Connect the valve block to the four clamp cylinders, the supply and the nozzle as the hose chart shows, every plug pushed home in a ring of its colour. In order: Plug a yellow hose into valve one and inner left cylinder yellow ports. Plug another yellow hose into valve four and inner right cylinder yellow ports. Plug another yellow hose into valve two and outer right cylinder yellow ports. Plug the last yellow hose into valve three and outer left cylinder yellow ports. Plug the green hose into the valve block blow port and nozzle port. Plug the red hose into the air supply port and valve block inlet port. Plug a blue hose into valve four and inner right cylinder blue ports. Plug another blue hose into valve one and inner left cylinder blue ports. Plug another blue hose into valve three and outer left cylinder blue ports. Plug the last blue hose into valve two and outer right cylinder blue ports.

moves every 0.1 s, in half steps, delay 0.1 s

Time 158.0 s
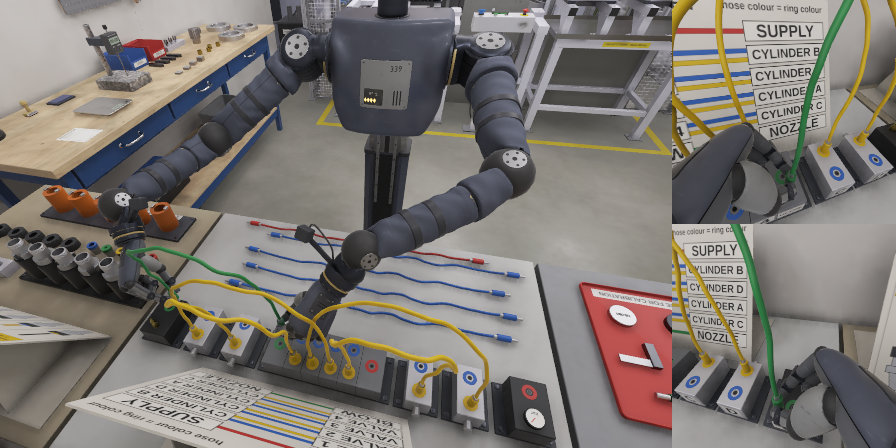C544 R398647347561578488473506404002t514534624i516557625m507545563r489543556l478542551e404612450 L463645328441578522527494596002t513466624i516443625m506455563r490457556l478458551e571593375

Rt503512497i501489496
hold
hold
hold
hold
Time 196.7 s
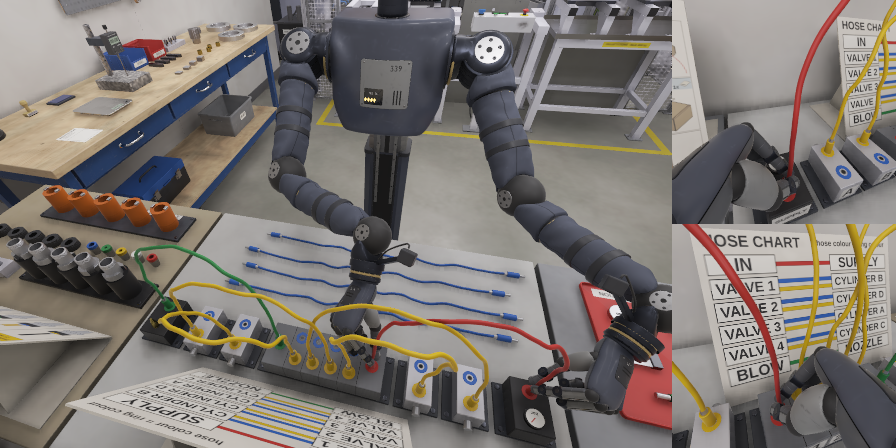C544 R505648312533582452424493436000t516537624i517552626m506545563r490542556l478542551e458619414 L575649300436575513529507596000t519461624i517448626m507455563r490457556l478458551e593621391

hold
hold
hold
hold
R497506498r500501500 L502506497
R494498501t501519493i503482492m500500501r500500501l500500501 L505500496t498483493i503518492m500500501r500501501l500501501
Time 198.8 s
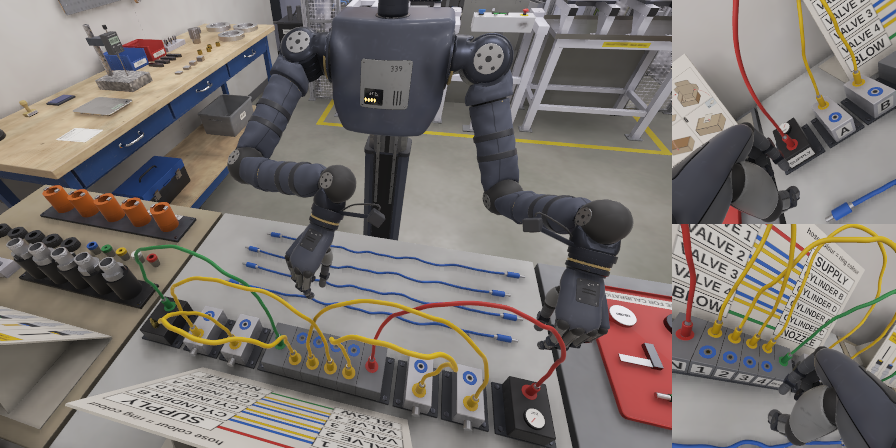C544 R475642348495600495443493418010t515529624i515565625m506543574r490540566l479539559e429613421 L582643321494600495527506596011t514472624i515435625m507457574r490460566l479461559e596639413

R425502527519488529500 L484504515491496466500
R427508528519486529500 L484510515492496464500
R427514528517486530500 L484514515492498464500
R427520531516488532500e462482521 L482518517490498463500
R426522532516488532500e462482524 L484522518490496463500
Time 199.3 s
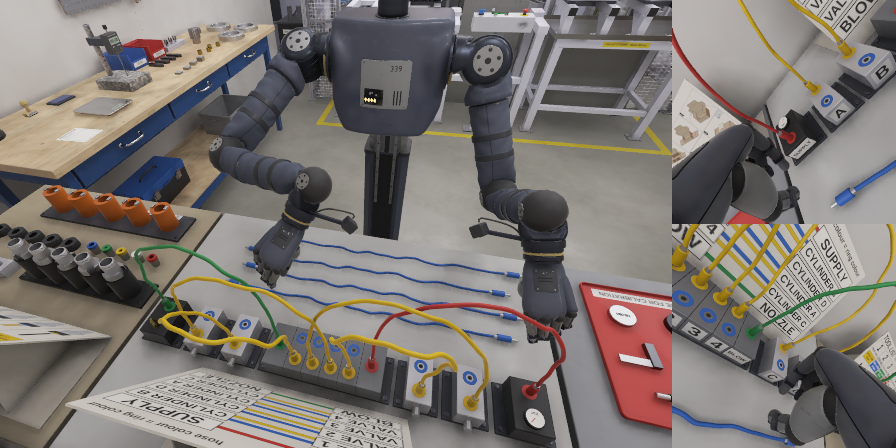C544 R453644356467594510456494411010t515529624i515565625m506543574r490540566l479539559e418608426 L579645325528595487526506596011t514472624i515435625m507457574r490460566l479461559e595642418

R426526532515488531500e462484527 L484526518491496466500
R427528531513488532500 L485526516491498466500
R427528531512488534500 L485526516492498464500
R432528531512486531500 L486528515492496464500
R448526526510488527500 L489524512492496467500
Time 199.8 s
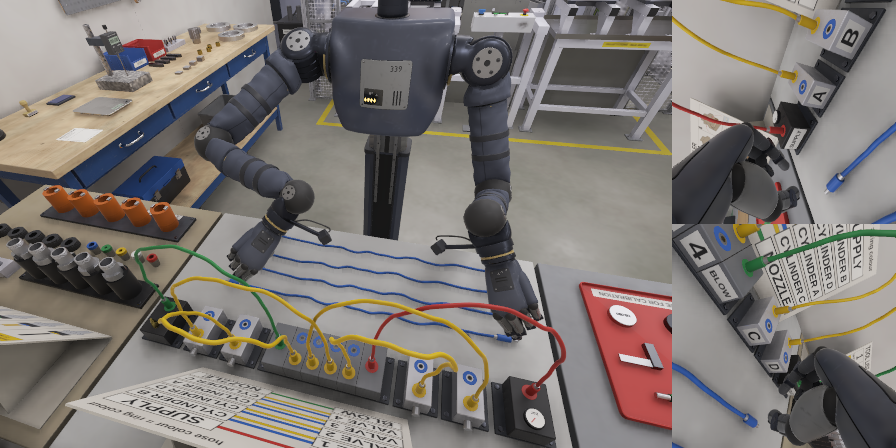C544 R432651364439578515468494405010t515529624i515565625m506543574r490540566l479539559e408605435 L576651329558579480525505597011t514472624i515435625m507457574r490460566l479461559e594645424

R466522519506490525500 L492520511493498472500
R484520511506494519500 L496520509496500479500
R497518508505496514500 L500520507498500486500
R502510504501498508500 L502512504498500493500
R500504503
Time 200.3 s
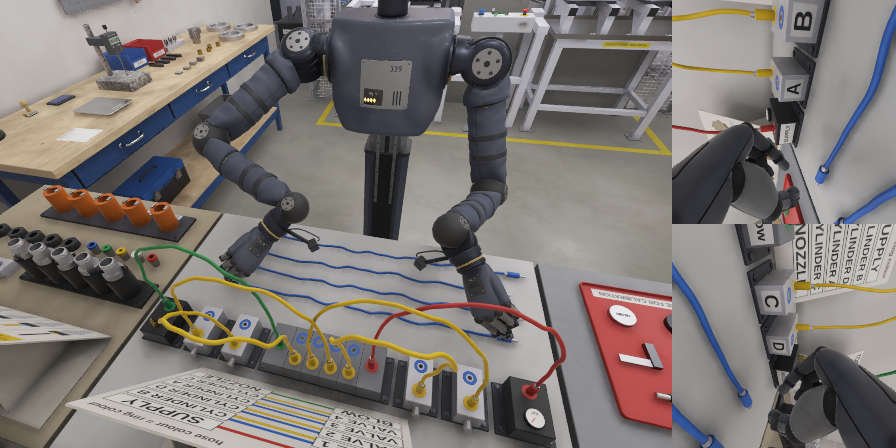C544 R425656368425564515477495403010t515529624i515565625m506543574r490540566l479539559e408606436 L575656332573564478525505597011t514472624i515435625m507457574r490460566l479461559e594646426

hold
hold
R500520500501498498500 L502520501
R500538500501496498500 L503540500502500501500
R500544503 L503544500
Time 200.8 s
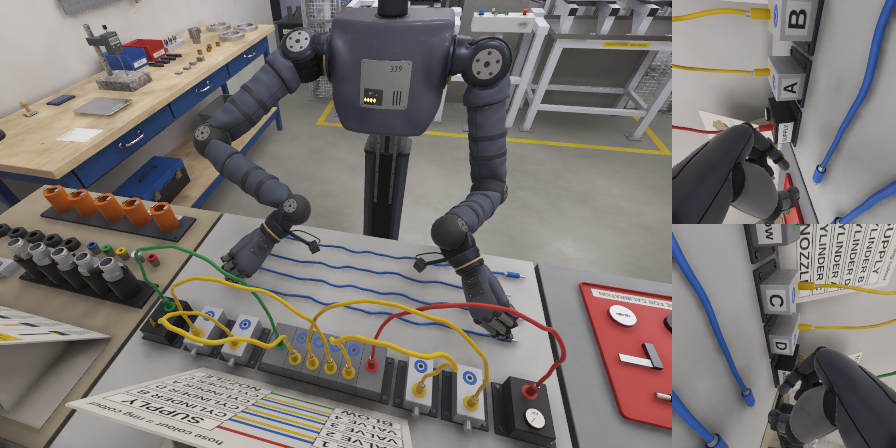C544 R425659369425564514477495403010t515529624i515565625m506543574r490540566l479539559e408607437 L576659332573564478525505597011t514472624i515435625m507457574r490460566l479461559e594646428

R502538501e507510500 L503538500
R500530500e506506499 L500530500
R500520500e503504500 L499520502
L499510502
R500504500 Lt501499500
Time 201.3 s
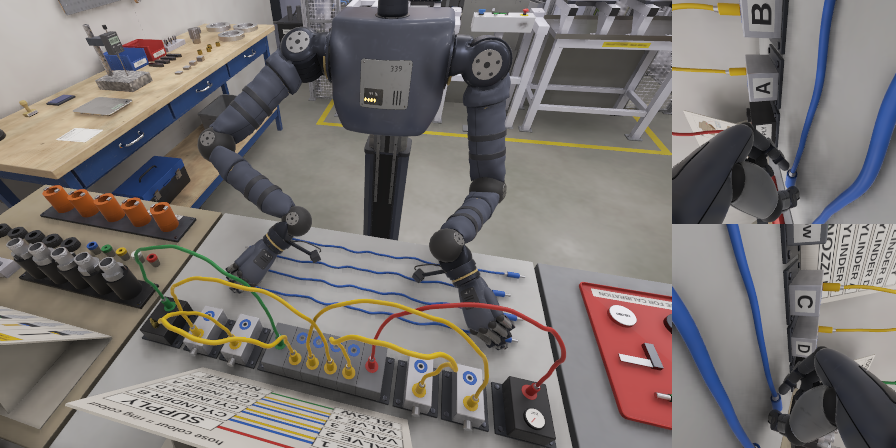C544 R425667369424564513478495403010t514529624i515565625m506543574r490540566l479539559e410609437 L576667332573565478525505597011t514472624i515435625m507457574r490460566l479461559e594646429

hold
hold
Rt502503500i500497500 Lt502497501i501504500
Rt502504500i501496500 Lt502496500i501505500
Lt502495500i501505500
Rt501504500i500496500 Lt501494500i500505500
